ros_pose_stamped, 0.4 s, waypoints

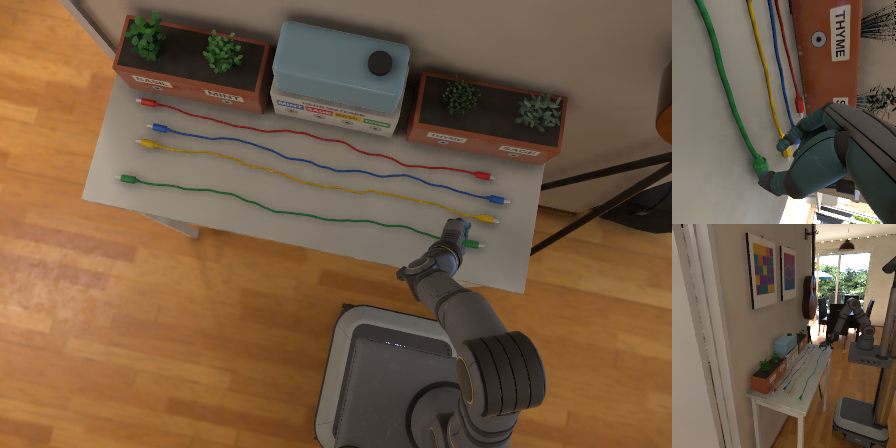R 412 13 32, 2 -55 -83, 100 3 0, 16, tips 13 19 104, 13 59 105, 5 37 63. Base. Camera 235 266 1138, 14 1 -99, 21 -98 2
pose: {position: {x: 0.4123, y: 0.0128, z: 0.0320}, orientation: {x: 0.668, y: 0.686, z: -0.202, w: 0.207}}
gripper: {position: 0.0160}
thumb: {thumb_x: 0.0128, thumb_y: 0.0193, thumb_z: 0.1043}
index: {index_x: 0.0132, index_y: 0.0592, index_z: 0.1050}
middle: {middle_x: 0.0053, middle_y: 0.0366, middle_z: 0.0628}
base: {forward: 0.0000, left: 0.0000, turn_left: 0.000}

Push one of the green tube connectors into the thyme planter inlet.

pose: {position: {x: 0.4124, y: -0.0017, z: 0.0121}, orientation: {x: 0.667, y: 0.687, z: -0.201, w: 0.207}}
gripper: {position: 0.0161}
thumb: {thumb_x: 0.0130, thumb_y: 0.0193, thumb_z: 0.1047}
index: {index_x: 0.0132, index_y: 0.0593, index_z: 0.1050}
middle: {middle_x: 0.0053, middle_y: 0.0366, middle_z: 0.0629}
